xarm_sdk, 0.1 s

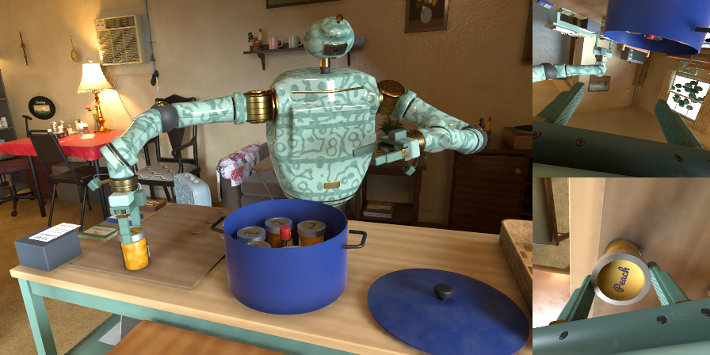R 405 -644 887, 0 -1 -100, -99 16 0, 70. L 460 -16 1044, 9 -98 -16, 100 9 1, 96. Base. Camera 1352 -452 1282, -94 17 -28, 19 98 -5
right.set_servo_cartesian([404.8, -643.9, 886.8, -179.8, -0.3, -99.4])
right.set_gripper_position(543)
left.set_servo_cartesian([459.9, -16.4, 1044.2, 177.1, 80.5, 92.1])
left.set_gripper_position(745)
base.move(0.0, 0.0, 0.0)

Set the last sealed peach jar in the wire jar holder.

right.set_servo_cartesian([404.4, -643.6, 899.2, -179.8, -0.3, -98.4])
right.set_gripper_position(449)
left.set_servo_cartesian([459.9, -16.4, 1044.2, 177.1, 80.6, 92.1])
